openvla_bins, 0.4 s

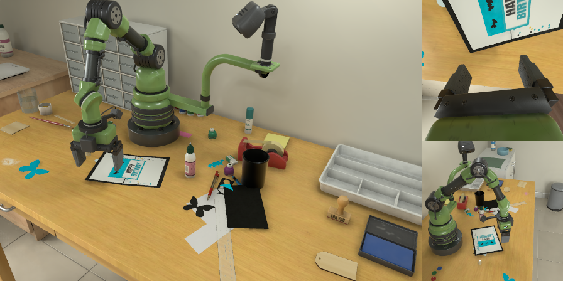R -294 55 911, -2 86 51, 99 10 -12, 94. Camera 605, 3 -86 -51

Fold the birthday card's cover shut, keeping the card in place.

121 141 140 128 122 126 255
